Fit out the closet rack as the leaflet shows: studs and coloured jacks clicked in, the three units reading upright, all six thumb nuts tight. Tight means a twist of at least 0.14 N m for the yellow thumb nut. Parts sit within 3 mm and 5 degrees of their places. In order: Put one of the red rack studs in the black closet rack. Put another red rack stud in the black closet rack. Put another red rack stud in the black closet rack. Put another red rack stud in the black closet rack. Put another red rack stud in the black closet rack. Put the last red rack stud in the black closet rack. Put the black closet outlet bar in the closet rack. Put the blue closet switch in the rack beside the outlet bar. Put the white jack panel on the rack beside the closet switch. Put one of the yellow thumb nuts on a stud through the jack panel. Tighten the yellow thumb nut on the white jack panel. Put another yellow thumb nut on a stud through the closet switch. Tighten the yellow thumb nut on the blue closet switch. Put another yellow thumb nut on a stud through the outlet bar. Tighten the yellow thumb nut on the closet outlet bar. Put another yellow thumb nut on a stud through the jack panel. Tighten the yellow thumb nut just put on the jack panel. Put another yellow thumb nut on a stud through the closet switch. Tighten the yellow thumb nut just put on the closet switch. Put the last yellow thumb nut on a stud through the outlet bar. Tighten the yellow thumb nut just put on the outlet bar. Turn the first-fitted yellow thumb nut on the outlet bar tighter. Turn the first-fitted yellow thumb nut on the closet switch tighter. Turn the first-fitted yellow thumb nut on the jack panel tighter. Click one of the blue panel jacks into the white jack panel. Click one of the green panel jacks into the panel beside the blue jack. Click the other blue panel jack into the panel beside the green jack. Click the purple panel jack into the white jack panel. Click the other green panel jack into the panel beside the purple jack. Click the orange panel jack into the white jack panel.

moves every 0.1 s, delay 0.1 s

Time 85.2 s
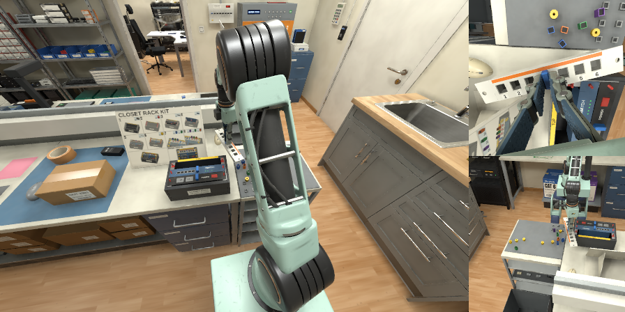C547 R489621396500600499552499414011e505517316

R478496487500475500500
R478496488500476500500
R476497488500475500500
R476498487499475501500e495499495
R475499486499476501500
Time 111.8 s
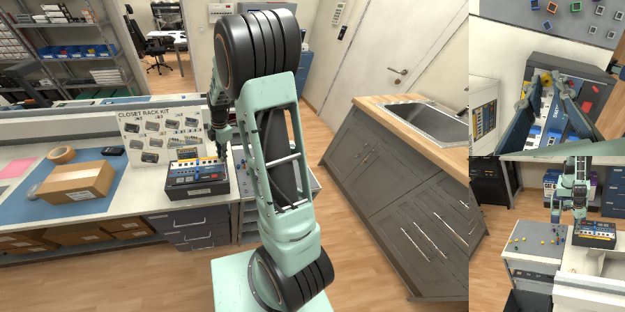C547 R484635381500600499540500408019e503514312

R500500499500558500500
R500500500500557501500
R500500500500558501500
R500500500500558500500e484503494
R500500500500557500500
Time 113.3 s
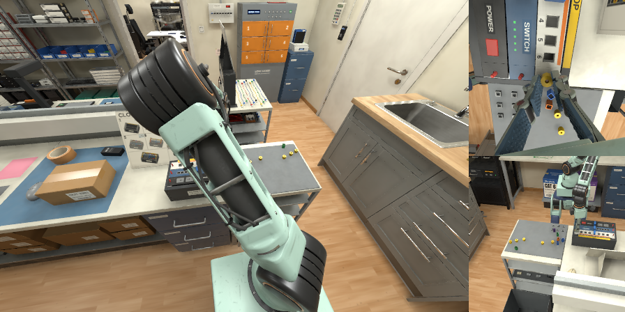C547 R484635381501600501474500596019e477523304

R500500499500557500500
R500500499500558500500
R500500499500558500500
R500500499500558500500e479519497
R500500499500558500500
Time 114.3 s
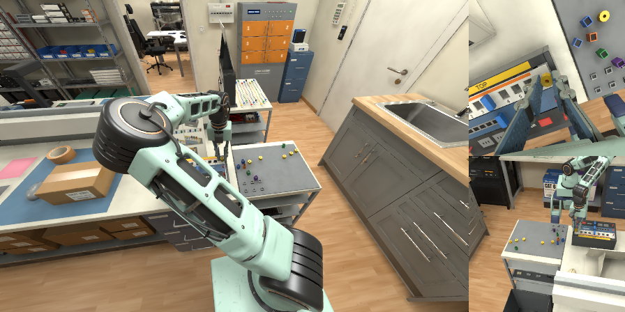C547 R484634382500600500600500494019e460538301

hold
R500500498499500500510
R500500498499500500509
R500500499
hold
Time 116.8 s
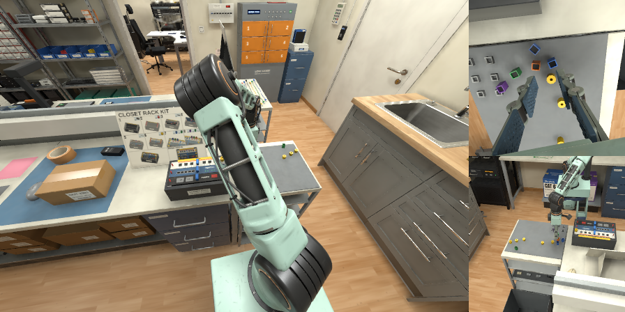C546 R517645396501600500457500591036e490530325

R513518506500472500500
R508514503500484500500
R503509501
R500505500
R500501500501500500500
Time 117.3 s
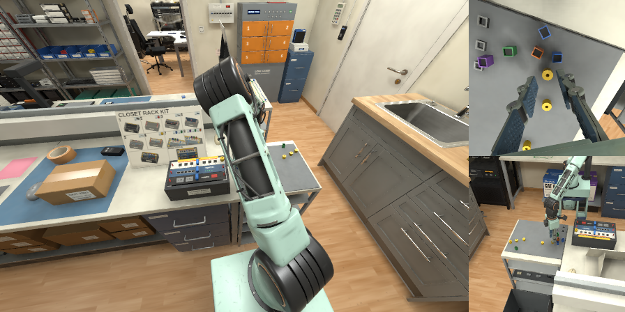C546 R520652398500600500435500576036e494533330

hold
hold
R500506501499500500494
R500512501
R500514501
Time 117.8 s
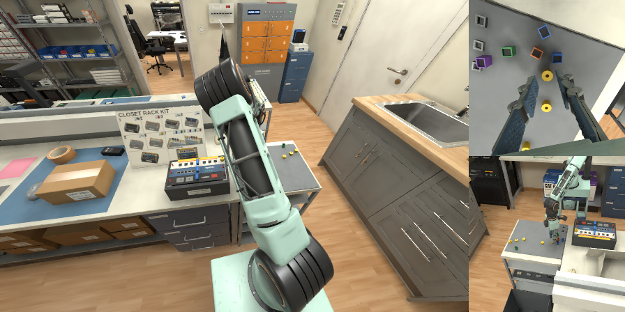C547 R520655398500600500435500576030e494534331

R500512500
R500509500
R500506500500500501470
hold
R500501500500500500500
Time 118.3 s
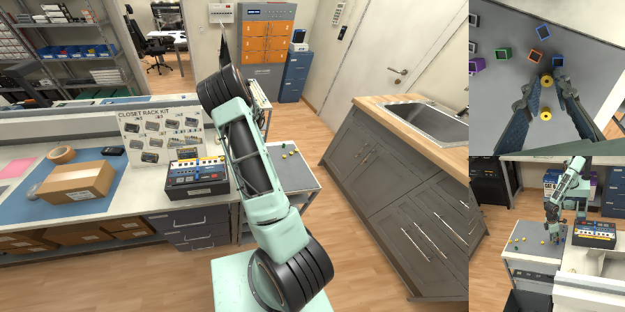C546 R520659398500600500435500576020e494536333

R500500500
hold
hold
R500499500
R500493500
R499485500500499500500
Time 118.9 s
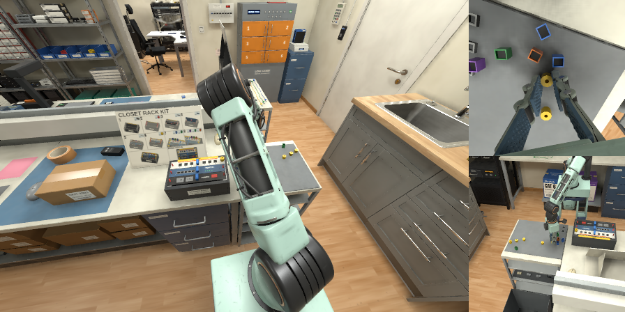C547 R520658398500600500435500576019e494535333

R497477498500496500500
R495473496500490500500
R492476493500478500500e501484485
R490481492500467500500
R489486491499463499500
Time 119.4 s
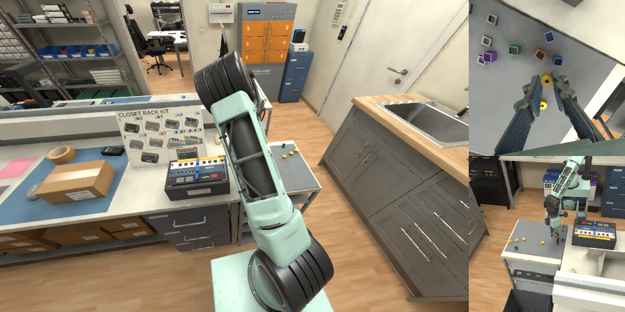C546 R518646396500600501418499557019e496527325

R490488492499462499500
R490490492499462500500
R490491492500462500500
R490491492500463500500
R490491492499462500500
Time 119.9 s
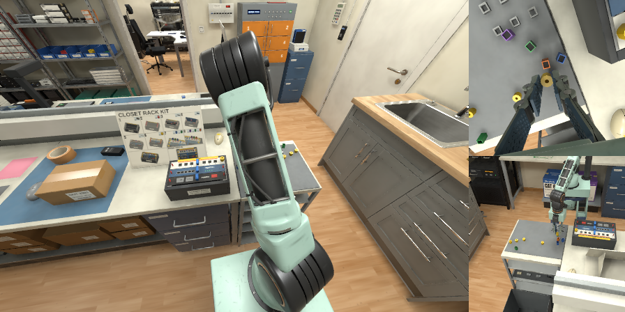C546 R512640391500600500401500488019e501520319

R491492492499462500500
R490492493499462500500e506492492
R490492493500462500500e505493492
R490493493500462500500
R492494492500462500500
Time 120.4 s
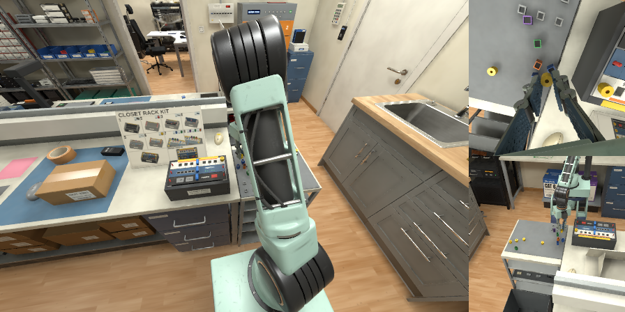C546 R507636387500600500433500426019e505515315

R491493492499462500500
R491493493499462500500
R490493493500463500500
R491494492500462500500
R490494492500462500500
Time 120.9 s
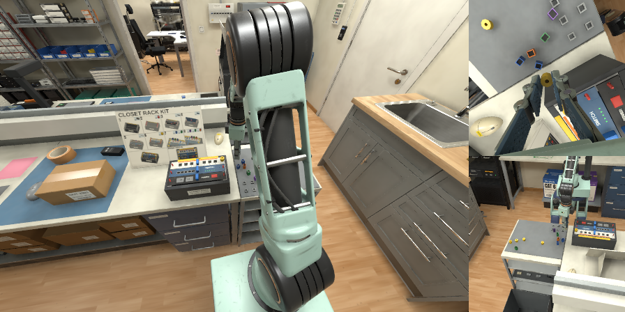C547 R501632383500600500499500400019e510512311

R490494492499462500500
R490494492499462500500
R490494492500462501500
R489494492500462501500
R488494491500463500500e501496493
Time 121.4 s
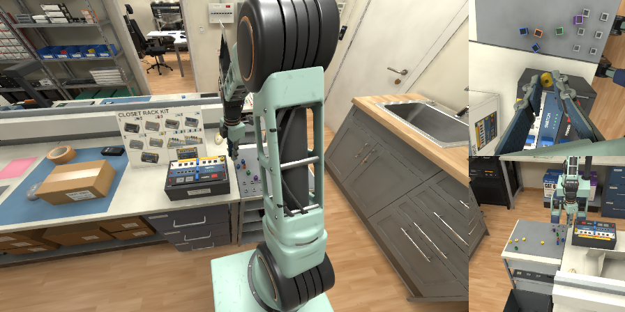C546 R496629379500600500565500424019e514510308

R487495490500462500500
R487495489500462500500
R487496489500462500500
R485500488499463500500
R485504489499467500500
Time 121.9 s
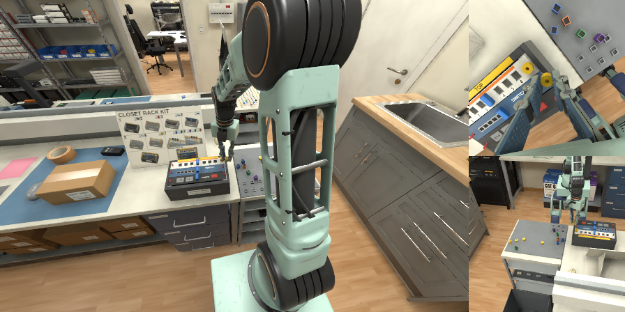C546 R489627373500600500599500487019e514508305

R491507493500480500500
R497508497
hold
hold
hold
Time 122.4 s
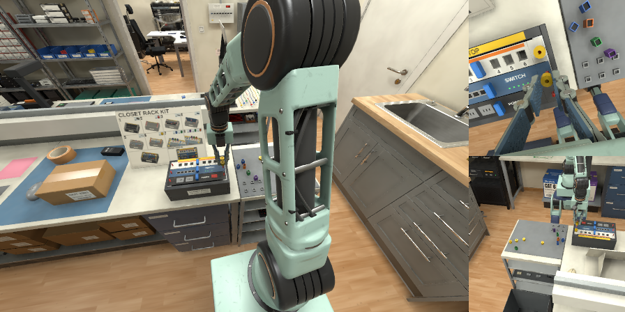C547 R486630370500600499599500511019e514508305

R501501501500497501500
R501502501500494501500
R501505500500493500500
R500506500500492500500
R500507500500492500500
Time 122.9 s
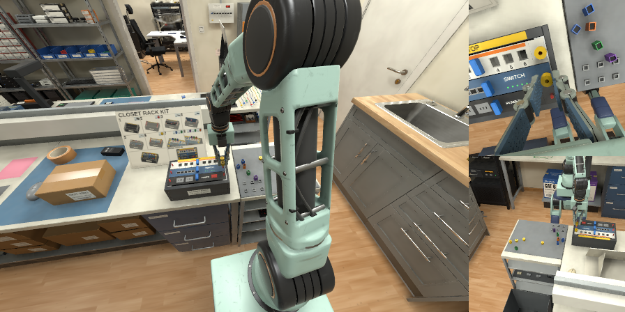C546 R486631371500600499598500520019e515509307

R500507500500493500500
R500506500500496500500
R500505500e503502505
R500503500e504502504
R500503501500504500500
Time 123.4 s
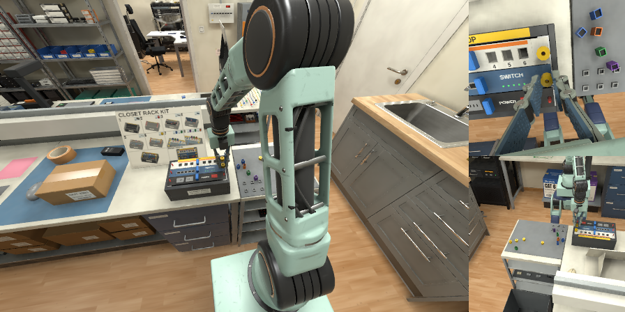C546 R486634371500600499596500528019e516510309

R500503501500525500500
R500503501500547500500
R500503501500558500500
R500503500500560500500
R500502501500561500500
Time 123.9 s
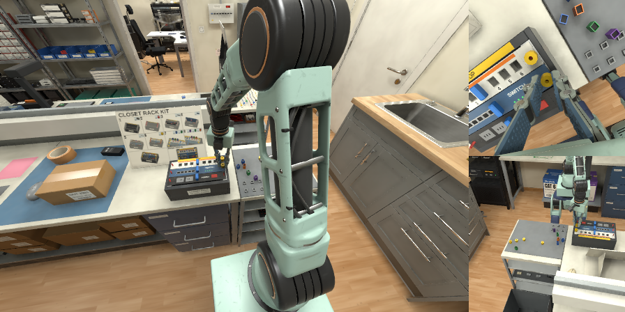C546 R486634371500600500592500460019e512509307

R500502501499560500500
R500502501500560500500
R500502501500561500500e485501496
R500502501500561500500
R500502501500561499500
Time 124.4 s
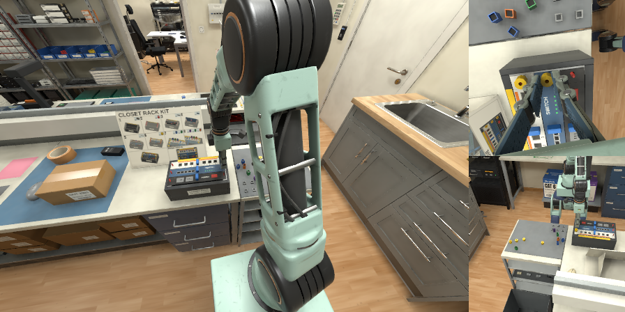C546 R486634371499600500504500400019e506509305

R500502501500560500500
R500502501500560500500
R500502501500561500500
R500502501500561500500
R500502501500561500500e483504496
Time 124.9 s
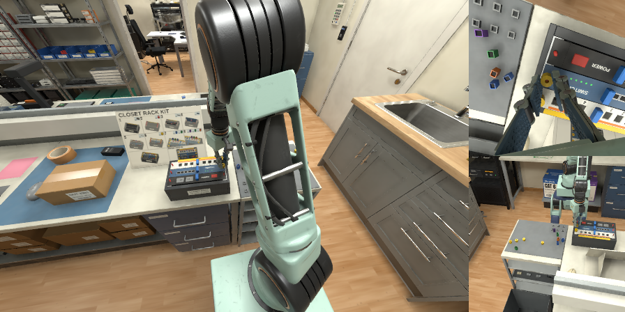C546 R486634371500600500412500453019e500510303

R500502501500561500500
R500502500500560499500
R500502500499560499500
R500502500499560500500
R500502500500560500500e480507495
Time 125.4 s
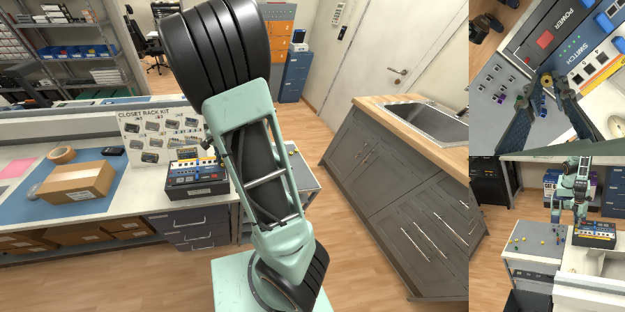C546 R486634371500600499419500559019e492512300

R500502500500560499500
R500502500500561499500
R500502500500560499500
R500502500500560500500
R500502500500561500500
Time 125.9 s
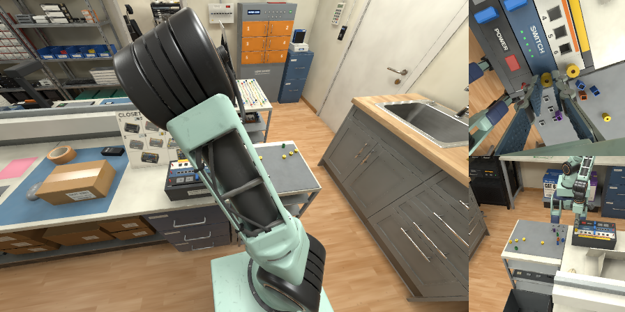C546 R486634371500600499518501598019e482516297

R500502500499561499500e474516495
R500502500499560499500e470520494
R500502500500560499500e469522494
R500502500500560499500
R500502500500555499500
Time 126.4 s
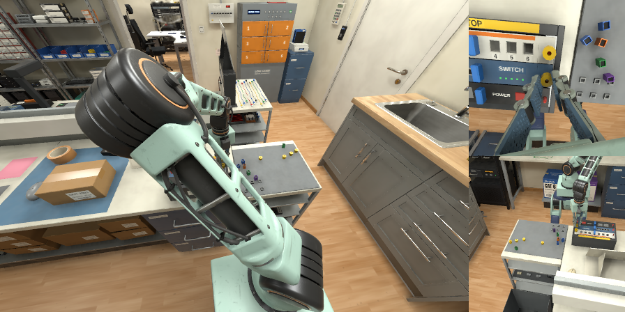C546 R486634371499600499597501526019e468526294

R500502500500535499500
R500502500500513499500
hold
hold
R500500500500500500500
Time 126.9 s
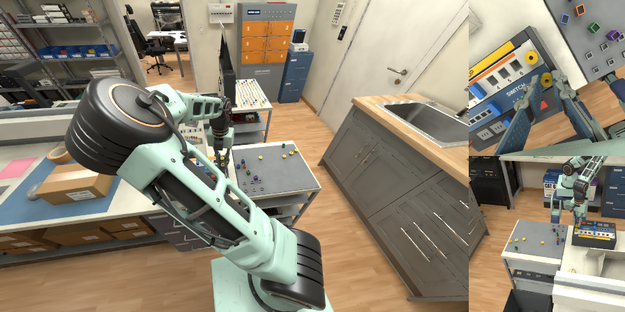C546 R486634371500600500599500484019e465529294

hold
hold
hold
R500500500500500500510
hold
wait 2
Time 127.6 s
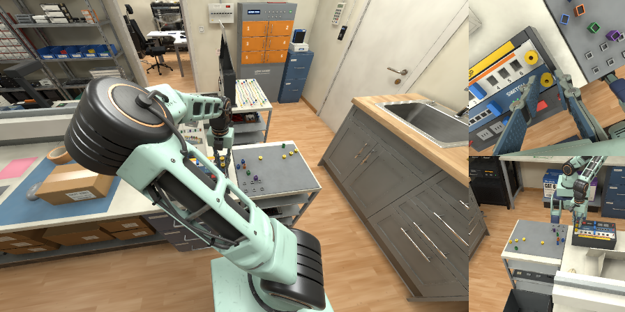C546 R486634371500600500599500484029e465529293

R500500500500498500500
R500501500500480500500
R500502500500457500500
R500501500500444500500
R500500500500441500500
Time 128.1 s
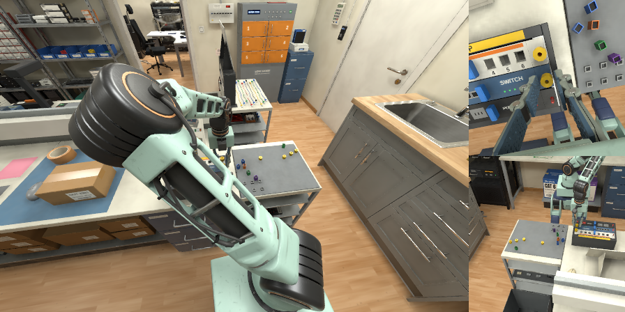C546 R486635371500600499593500538029e471524295

R500499500500441500500
R500499500500441500500
R500500501501441500500e520488504
R500500501501441500500
R500500500500441500500
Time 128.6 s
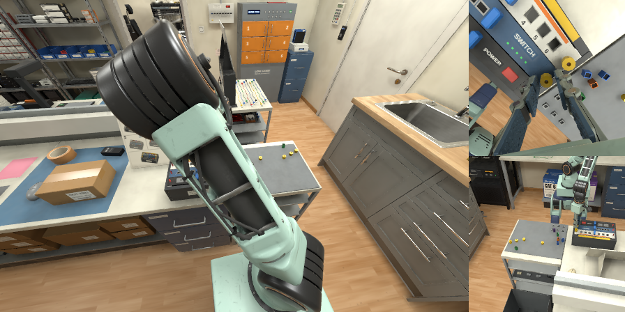C546 R486635371500600500507500600029e482516297

R500500499500441500500
R500500500500441500500
R500499500500441500500
R500499501500441500500
R500500500500441500500e514496504
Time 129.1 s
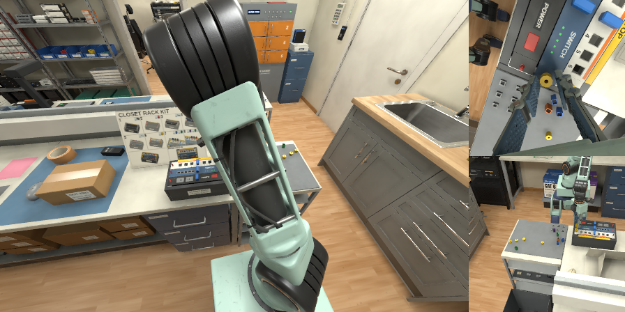C546 R486634371500600500413500549029e493512300

R500500500500441500500
R500500500500441500500
R500500500500441500500
R500500500500441500500
R500500500500441500500
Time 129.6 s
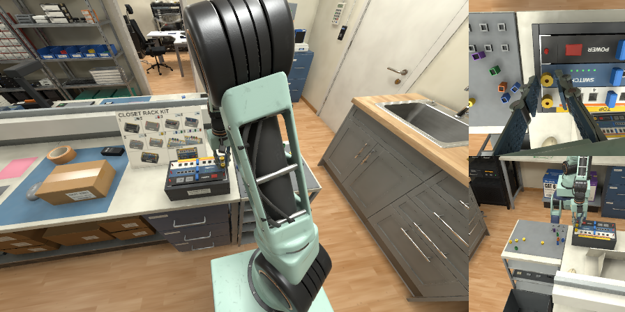C546 R486634371499600500418499443029e501510303

R500500500500441500500
R500500500500441500500e509499503
R500500500500441500500
R500500500500441500500
R500500500501440500500
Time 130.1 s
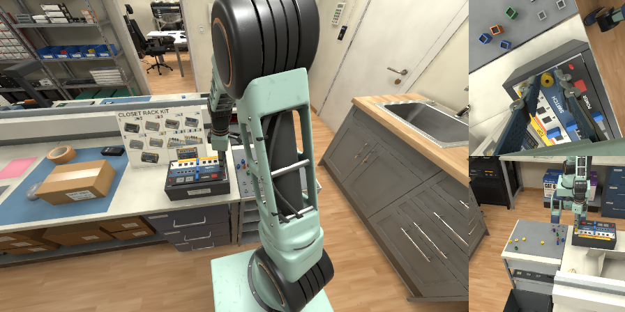C546 R486634371499600499515499401029e507510306

R500500500501441500500
R500500500500441500500
R500500500500441500500
R500500500500442500471
R500500500500461500500e504500502
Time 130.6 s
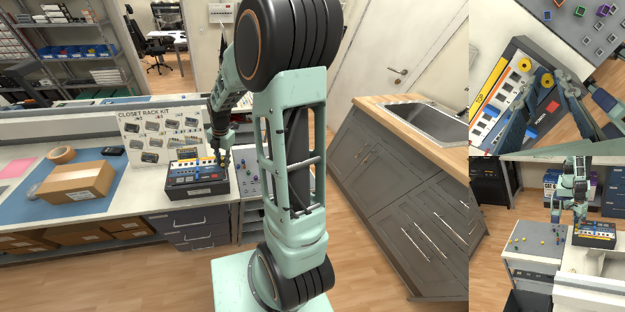C546 R486634371500600499595500470027e513510308

R500500500500484500500
hold
R500500500
hold
R500500500500502500500
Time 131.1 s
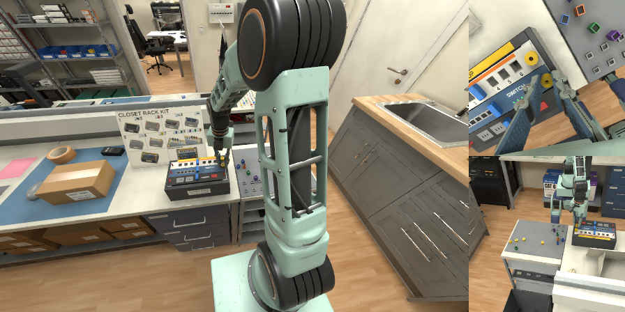C546 R486634371500600499599500484019e513510308

R500500500500520500500
R500500500500544500500
R500500500500557500500
R500500500500559500500
R499500500500559500500
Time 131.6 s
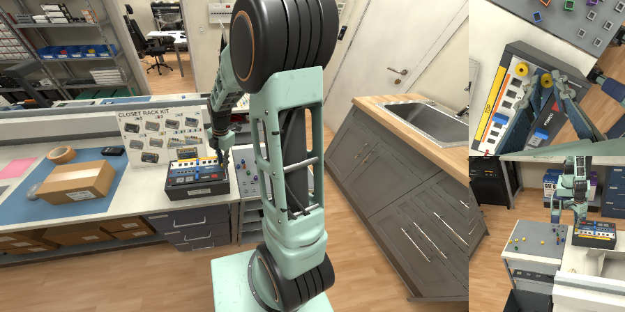C546 R486634371500600499560500420019e510509307

R499500500500560500500
R499500500500560501500e487500495
R499500501500560501500
R499500501500560500500
R499500501499559500500
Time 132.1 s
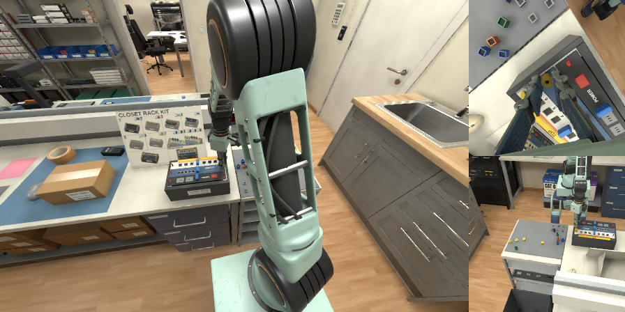C546 R486635370499600500453500412019e503510304

R499500501500559501500
R499500501500560501500
R499500501500559501500e485503495
R499500502500559500500
R500500502500560500500
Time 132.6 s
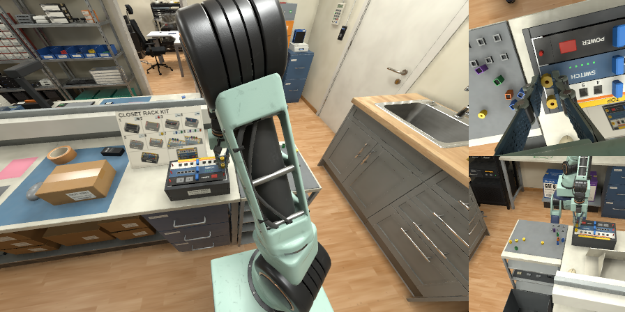C546 R486635370500600500400500504019e496511301

R500500502500559501500
R500500501500560500500
R500500501500559500500
R500500501500560500500e480508494
R501500501500560500500
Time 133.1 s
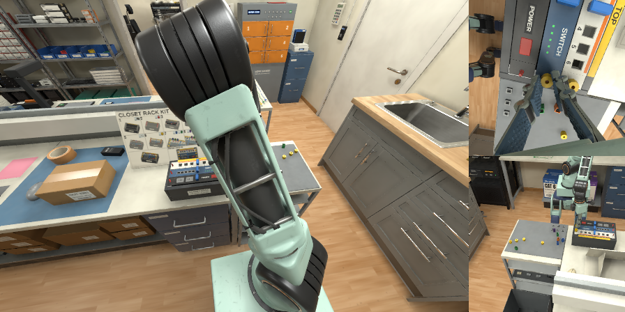C546 R486635370500600500460500592019e487514299

R501500501500560500500
R501500500500560500500
R501500500499560500500
R501500500499559500500e475515495
R501500500499560499500
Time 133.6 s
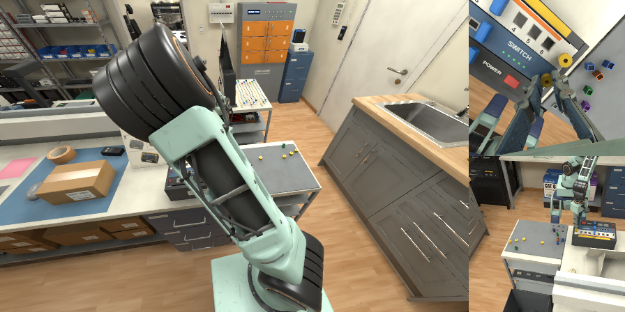C547 R486634371499600500566501575019e476520296

R500500499499559499500
R500500499499559499500
R500500499499558499500
R500500499499539499500
R500500499500515500500
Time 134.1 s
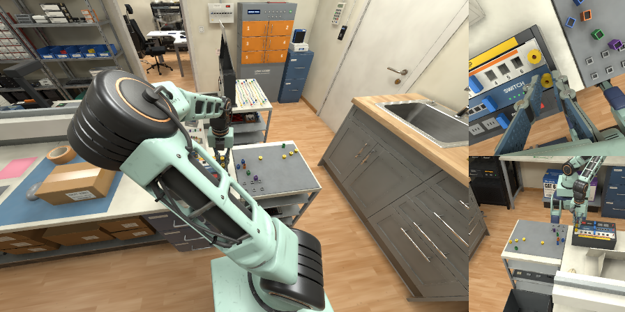C547 R486634371499600499599500485019e465528294

hold
hold
R500500499500499500510
hold
hold
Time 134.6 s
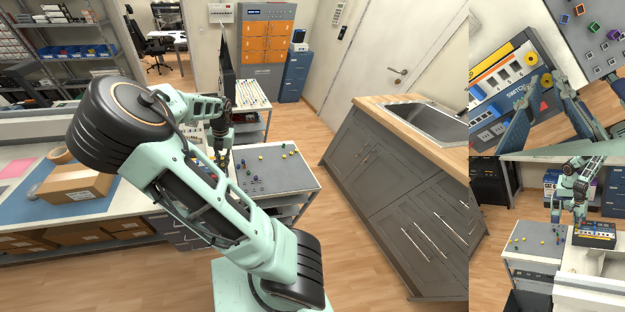C546 R486634371499600500599501483028e465528294

hold
R500500500500491500500
R500500500500468500500
R500500500500449500500
R500499500500442500500e519485503
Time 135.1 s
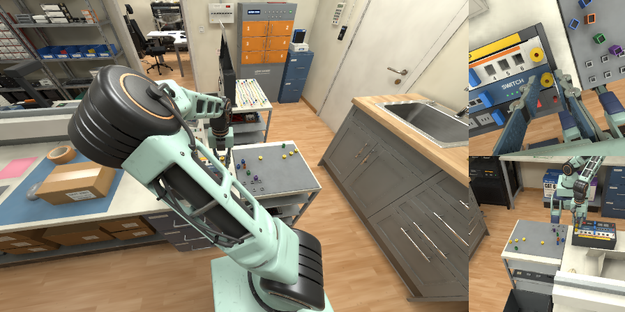C546 R486635370500600499597501525029e470524295

R500499501501440500500
R500500501501441500500
R501500500501440500500
R500500500500441500500
R500499500500442500500
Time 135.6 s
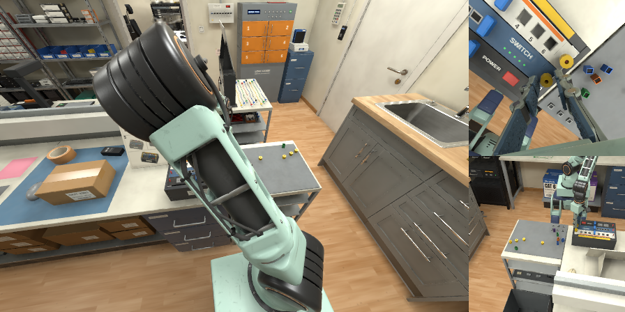C546 R486634371500600500518500598029e482516297

R500499500501441500500
R500500500501441500500
R500500500500441500500e515494505
R500500501500440500500
R500500500500440500500
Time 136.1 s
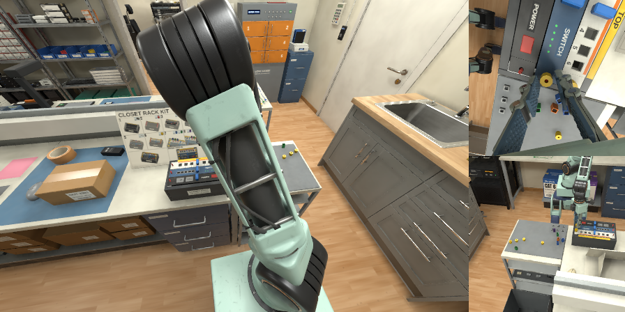C546 R486635371499600500420499560029e492512300

R500500500500441500500
R500500500501441500500
R500500500501441500500
R500499499500441500500
R500500500500441500500
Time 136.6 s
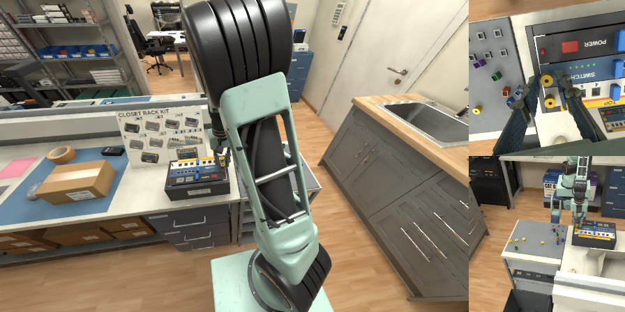C546 R486634371499600500411499454029e501510303

R500500500500440500500e509499504
R500500500500441500500
R500500500501440500500
R501500500501440500500
R500500500500441500500
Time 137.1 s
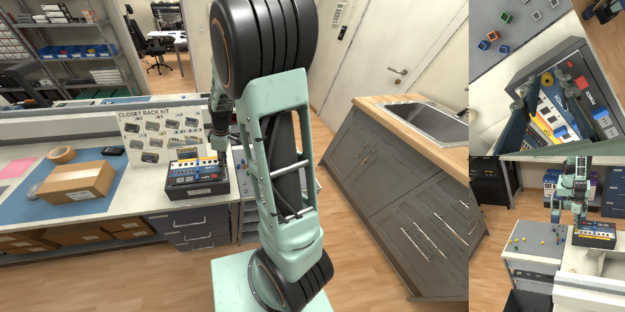C546 R486635371499600499503500400029e507510305

R500500500500440500500
R500500500501441500500
R500500500501441500500
R500500500501441500500
R500500500500449500471e506500502
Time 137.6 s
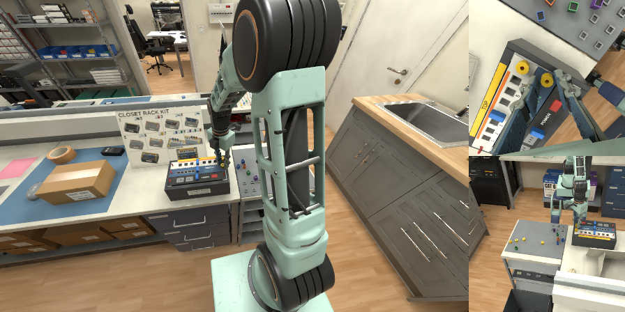C546 R486635371499600499592500460029e513510308

R500500500500473500500
hold
R500500500
hold
hold
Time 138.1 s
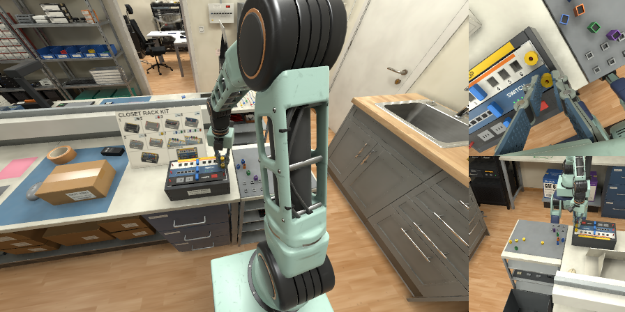C546 R486634371500600499599500483019e513510308

R500500500500510500500
R500500500500532500500
R500500500500550500500
R500500500499557500500
R500500500499559500500
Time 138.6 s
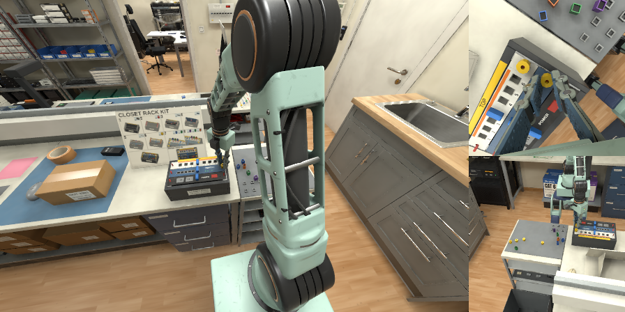C546 R486634371499600499568500427019e510509307

R499500500499559500500
R499500500499559500500
R499500500499559500500
R499500501499559500500e486501495
R499500501499559500500
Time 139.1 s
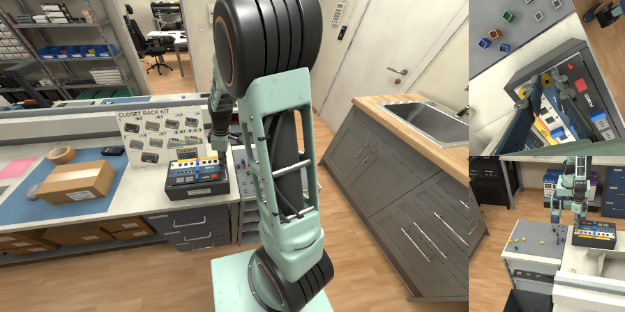C546 R486634370499600500465499406019e504510304

R499500501500559500500
R499500501500559501500
R499500501500558501500
R499500501500559501500
R500500501500559501500e484504495
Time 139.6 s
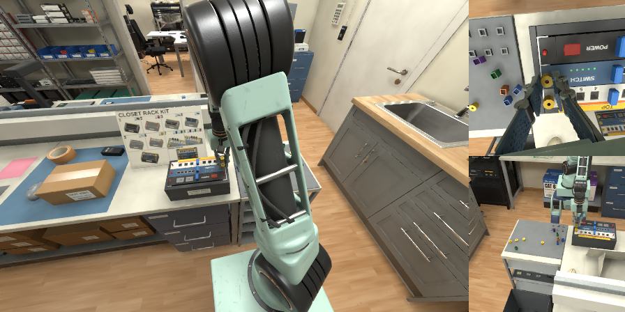C546 R486634370499600500400499490019e498511302

R500500502499558501500
R500500501499558500500
R500500501500559500500
R500500501500559500500
R500500501500559500500
